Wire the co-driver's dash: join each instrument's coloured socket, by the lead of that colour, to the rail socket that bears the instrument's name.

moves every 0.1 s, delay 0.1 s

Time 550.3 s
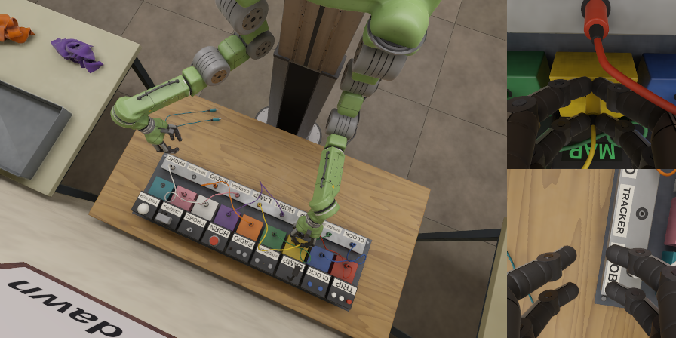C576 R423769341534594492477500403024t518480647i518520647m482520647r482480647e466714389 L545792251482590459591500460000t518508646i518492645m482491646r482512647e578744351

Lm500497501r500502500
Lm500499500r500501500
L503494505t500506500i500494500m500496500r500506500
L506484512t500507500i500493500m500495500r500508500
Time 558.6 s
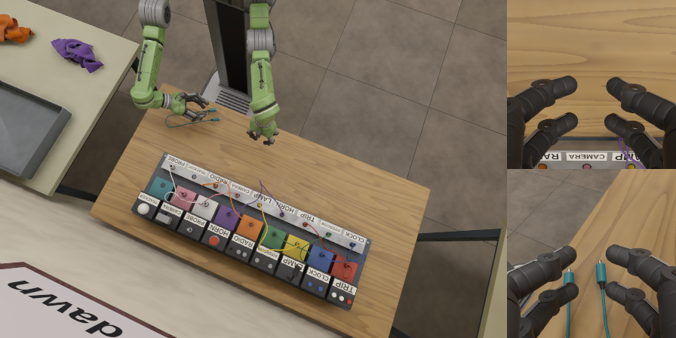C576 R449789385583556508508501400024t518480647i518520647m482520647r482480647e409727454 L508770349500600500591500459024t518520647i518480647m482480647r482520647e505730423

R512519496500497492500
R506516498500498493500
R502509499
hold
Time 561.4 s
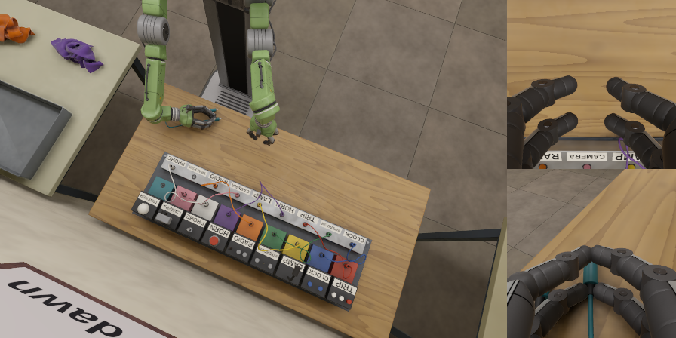C576 R453805383589544510511500401000t518495646i518506647m482509645r482489645e407733439 L508770349500600500591500459024t518520647i518480647m482480647r482520647e505730423

Rt500526483i500463473m500466478r500536477
hold
R501502502
R501501502i500464474
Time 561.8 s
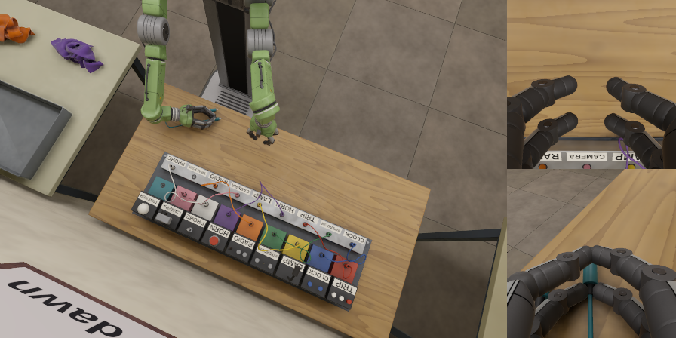C576 R453805383589544510511500401000t518496645i518505646m482508645r482489645e407733439 L508770349500600500591500459024t518520647i518480647m482480647r482520647e505730422

hold
R501498502
R501491502e502502508
R502484502499500502500
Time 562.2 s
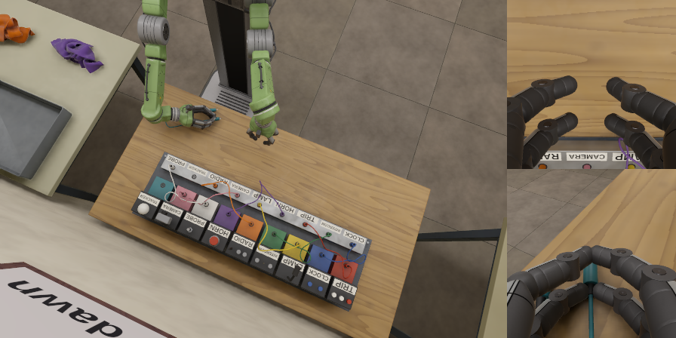C576 R453804383589544510511501401000t518496645i518505646m482508645r482490646e407733439 L508770349500600500591500459024t518520647i518480647m482480647r482520647e505730423

R502480503498500507500m500466477
R503479503498500513500
R504478502498500517500
R505478502498500517500
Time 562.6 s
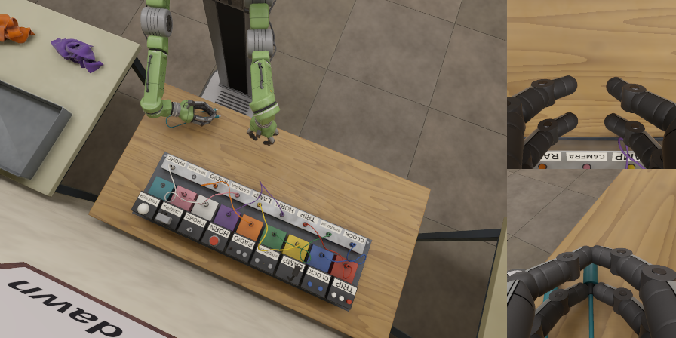C576 R454797384583555509511500401000t518496645i518505646m482508645r482490646e410732448 L508770349500600500591500459024t518520647i518480647m482480647r482520647e505730423

R505479502498500516500
R503482501499500513500
R501489501
hold
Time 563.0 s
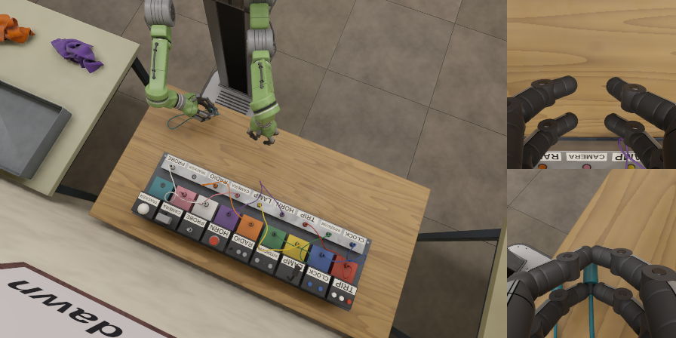C576 R455789384569572507510500401000t518496645i518505646m482508645r482490646e413728455 L508770349500600500591500459024t518520647i518480647m482480647r482520647e505730422

hold
hold
hold
R499485502500503499500
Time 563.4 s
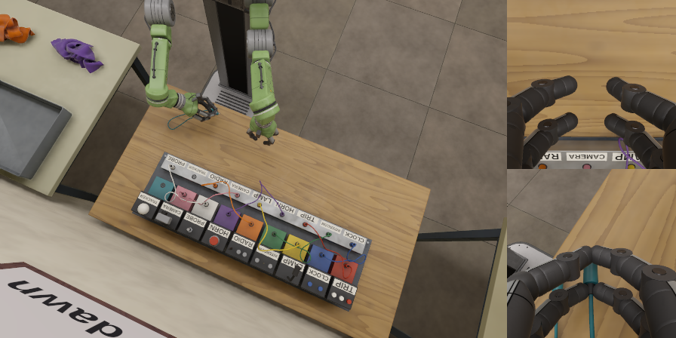C576 R455789384569572507511500401000t518496645i518505646m482508645r482490646e413727455 L508770349500600500591500459024t518520647i518480647m482480647r482520647e505730423

R498470502500507499500
R497457503500511498500
R497452504500512497500
R497448504500513497500
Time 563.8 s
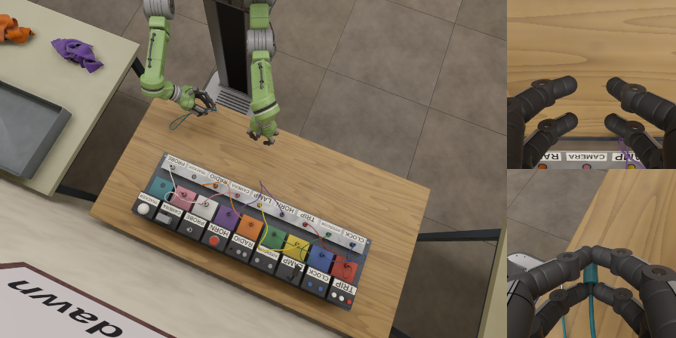C576 R455776384571570499499500400000t518496645i518505646m482508645r482490646e413725460 L508770349500600500591500459024t518520647i518480647m482480647r482520647e505730423

R497447503500513497500
R497446503500513497500
R497446503500513497500
R498446503500513497500
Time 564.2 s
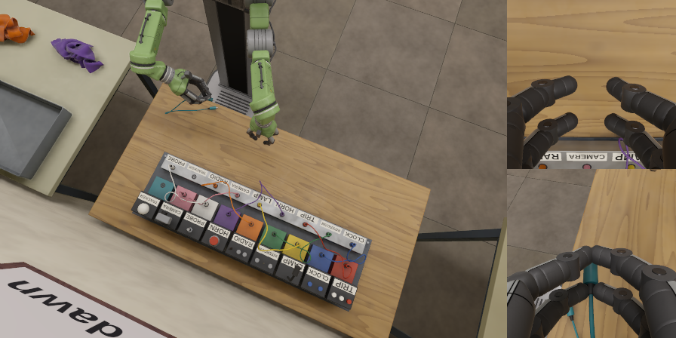C576 R453754385572568485480500402000t518496645i518505646m482508645r482490646e413718470 L508770349500600500591500459024t518520647i518480647m482480647r482520647e505730422

R498447503499512497500
R498447503499512497500
R498447503499512498500
R498447503500511498500
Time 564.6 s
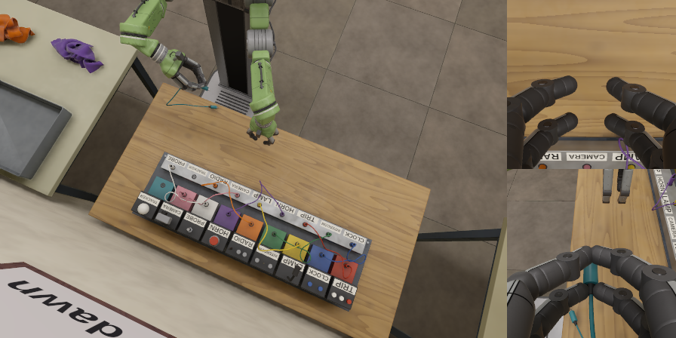C576 R452732385570565471462500407000t518496645i518505646m482508645r482490646e414719475 L508770349500600500591500459024t518520647i518480647m482480647r482520647e505730422

R499446503500511498500
R499446502500511498500
R499448502499511499500
R499450502499510499500
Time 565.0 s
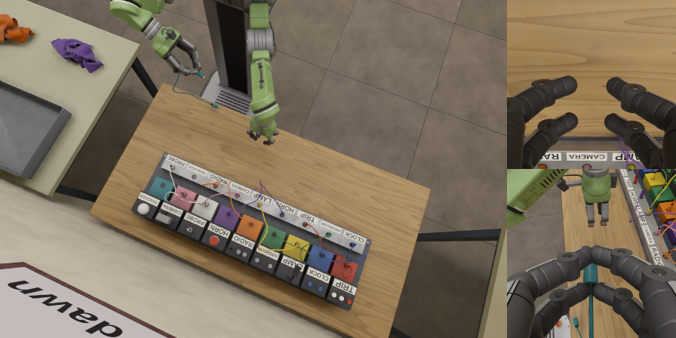C576 R452710385566563460448500415000t518496645i518505646m482508645r482490646e413718472 L508770349500600500591500459024t518520647i518480647m482480647r482520647e505730422

R499454503500510499500
R499460503500509499500
R499465502499507499500
R499471502499505499500
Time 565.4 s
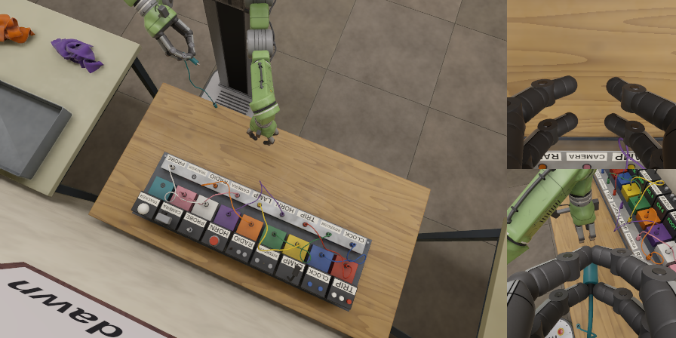C576 R451692386561562450437500422000t518496645i518505646m482508645r482490646e414716463 L508770349500600500591500459024t518520647i518480647m482480647r482520647e505730422

R499477502500504499500
R499487502500503500500
hold
hold
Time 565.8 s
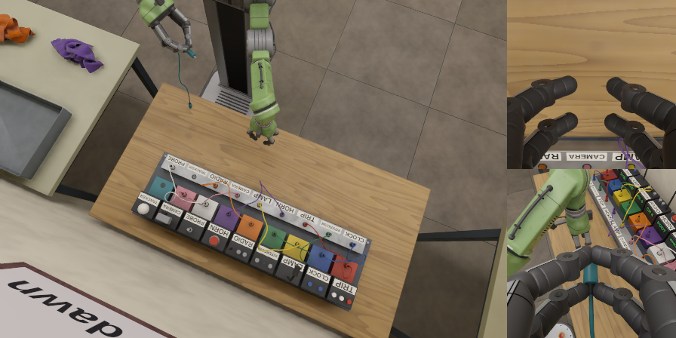C576 R451684386558561447433500426000t518496645i518505646m482508645r482490646e414713457 L508770349500600500591500459024t518520647i518480647m482480647r482520647e505730423

hold
hold
hold
R500500502
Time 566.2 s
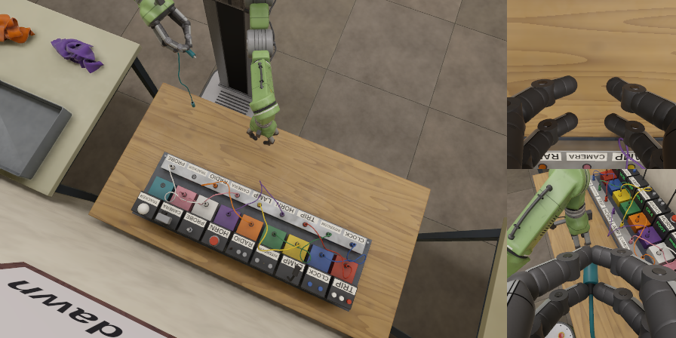C576 R451685386558561447433500426000t518496645i518505646m482508645r482490646e414713457 L508770349500600500591500459024t518520647i518480647m482480647r482520647e505730423

hold
hold
hold
hold
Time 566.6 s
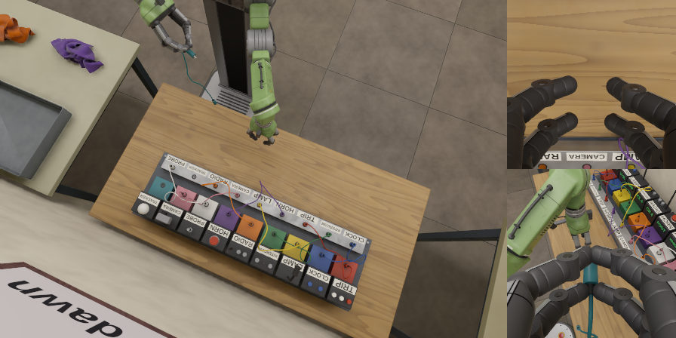C576 R451685386558562447433500426000t518496645i518505646m482508645r482490646e414713457 L508770349500600500591500459024t518520647i518480647m482480647r482520647e505730422

R500497502 L500497501
R500490502e499497488 L500490501e499490500
R500485502e499491488 L500485501e499485500
R499483501e499486494 L500483501e499484500
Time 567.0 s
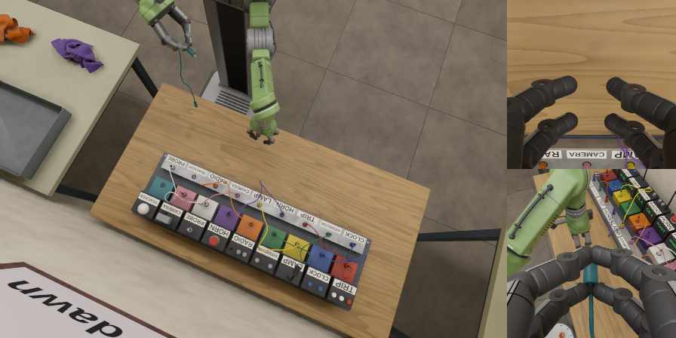C576 R451682386558561447433500426000t518496645i518505646m482508645r482490646e414712456 L508768349500600500591500459024t518520647i518480647m482480647r482520647e505728422

R500486501e499486500 L500485502e499487500
R500486502e499487500 L500486502e499487500
R500487502e499487500 L499487502e499487500
R499487502e499487500 L499486501e499487500
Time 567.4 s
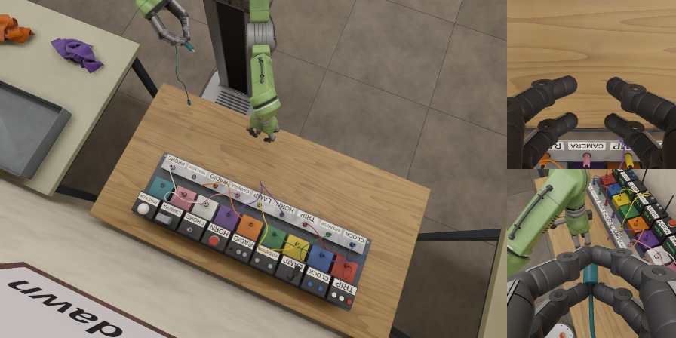C576 R451676386558561447433500426000t518496645i518505646m482508645r482490646e414707454 L509762349500600500591500459024t518520647i518480647m482480647r482520647e505722423

R499488502e499488500 L500487501e499488500
Re499493500 Le500491500
R500497501e500497501 Le499496500
hold
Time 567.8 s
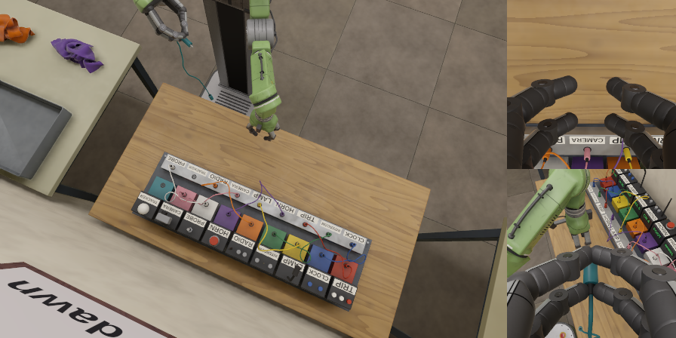C576 R451673386558562447433500426000t518496645i518505646m482508645r482490646e414702454 L509758349500600500591500459024t518520647i518480647m482480647r482520647e505717423

hold
R500500502
hold
hold
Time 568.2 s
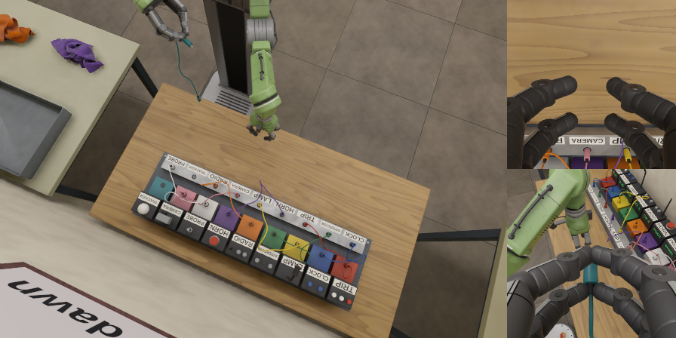C576 R451673386558562447433500426000t518496645i518505646m482508645r482490646e414702455 L509758349500600500591500459024t518520647i518480647m482480647r482520647e505717423

hold
B502502500
B503503500
B504504500
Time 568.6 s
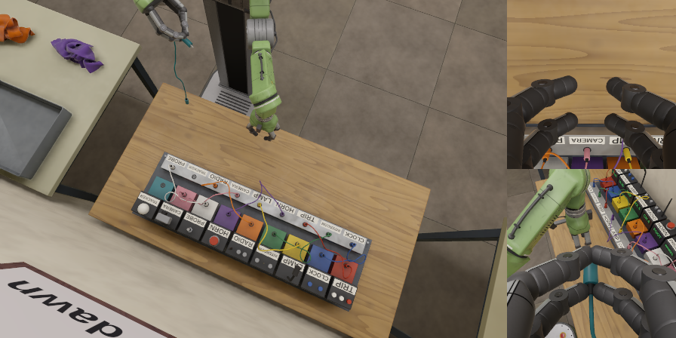C576 R451673386558561447433500426000t518496645i518505646m482508645r482490646e414702454 L509758349500600500591500459024t518520647i518480647m482480647r482520647e505717423

B505505500
B506506500
B507507500
L500499501 B507507501
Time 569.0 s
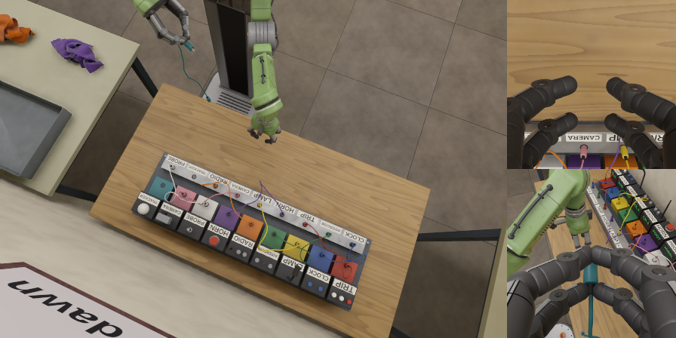C576 R452673382558561447433500426000t518496645i518505646m482508645r482490646e415702452 L510758345500600500591500459024t518520647i518480647m482480647r482520647e506717420

B507508501
B507508500
B507508500
B508507500
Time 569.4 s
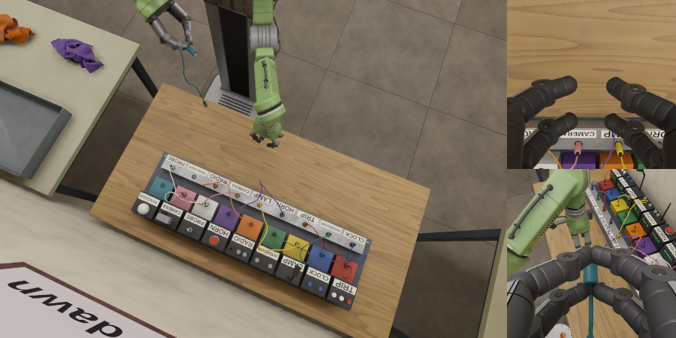C576 R454673379558561447433500426000t518496645i518505646m482508645r482490646e417702448 L512758341500600500591500459024t518520647i518480647m482480647r482520647e508717416

B507507501
B507507500
B506506500
B505505500
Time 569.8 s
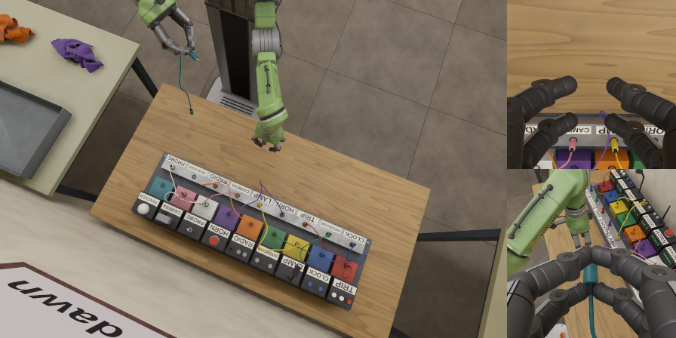C576 R455673375558562447433500426000t518496645i518505646m482508645r482490646e419702444 L513758338500600500591500459024t518520647i518480647m482480647r482520647e510717412

B504504500
B503503500
hold
hold
